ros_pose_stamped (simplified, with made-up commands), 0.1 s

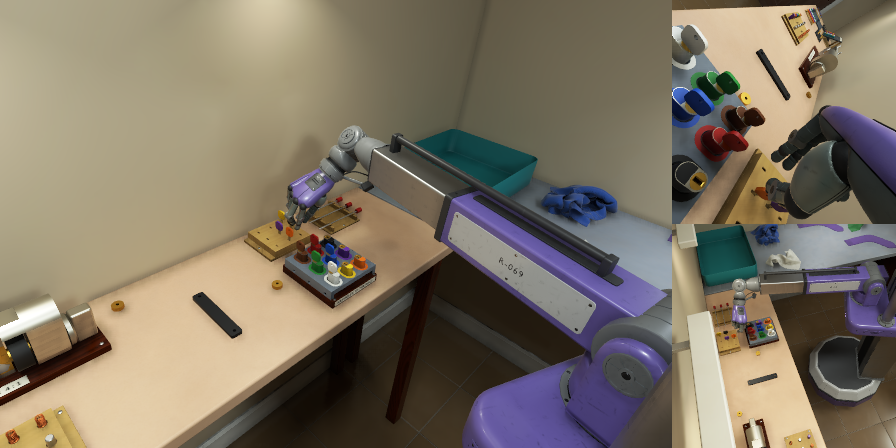R 720 256 105, 31 14 -94, -39 92 1, 17, tips 15 31 122, 24 63 123, 6 63 123, -8 29 73, -18 31 63. Base. Camera -134 577 684, 76 -37 -54, -39 -92 8
pose: {position: {x: 0.7197, y: 0.2565, z: 0.1054}, orientation: {x: -0.196, y: 0.965, z: 0.040, w: 0.167}}
gripper: {position: 0.0168}
thumb: {thumb_x: 0.0146, thumb_y: 0.0311, thumb_z: 0.1221}
index: {index_x: 0.0238, index_y: 0.0626, index_z: 0.1229}
middle: {middle_x: 0.0064, middle_y: 0.0632, middle_z: 0.1226}
ring: {ring_x: -0.0085, ring_y: 0.0294, ring_z: 0.0726}
little: {little_x: -0.0175, little_y: 0.0308, little_z: 0.0633}
base: {forward: 0.0000, left: 0.0000, turn_left: 0.000}

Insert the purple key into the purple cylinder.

pose: {position: {x: 0.7735, y: 0.2793, z: 0.0846}, orientation: {x: -0.215, y: 0.961, z: 0.039, w: 0.169}}
gripper: {position: 0.0165}
thumb: {thumb_x: 0.0148, thumb_y: 0.0316, thumb_z: 0.1224}
index: {index_x: 0.0238, index_y: 0.0629, index_z: 0.1232}
middle: {middle_x: 0.0064, middle_y: 0.0636, middle_z: 0.1225}
ring: {ring_x: -0.0087, ring_y: 0.0308, ring_z: 0.0761}
little: {little_x: -0.0178, little_y: 0.0316, little_z: 0.0688}
base: {forward: -0.0001, left: 0.0002, turn_left: 0.000}
